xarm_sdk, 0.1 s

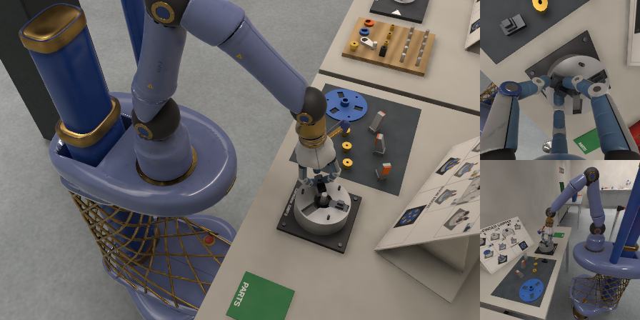R 446 79 945, 18 10 -98, 50 -87 1, 20, tips 0 -25 146, 14 5 147, -13 5 147. Base. Camera 550 -569 1817, -27 56 -78, 91 42 -2
arm.set_servo_cartesian([445.8, 78.7, 944.9, 179.4, -11.9, 30.2])
arm.set_gripper_position(118)
arm.move_thumb(0.0, -24.6, 146.3)
arm.move_index(14.3, 4.9, 146.7)
arm.move_middle(-12.9, 5.3, 147.0)
base.move(0.0, 0.0, 0.0)

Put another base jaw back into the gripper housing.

arm.set_servo_cartesian([446.2, 80.0, 941.6, 179.3, -11.2, 29.6])
arm.set_gripper_position(29)
arm.move_thumb(0.0, -24.5, 146.4)
arm.move_index(0.0, 2.2, 139.6)
arm.move_middle(0.6, 4.4, 141.1)
base.move(0.2, 0.0, 0.0)
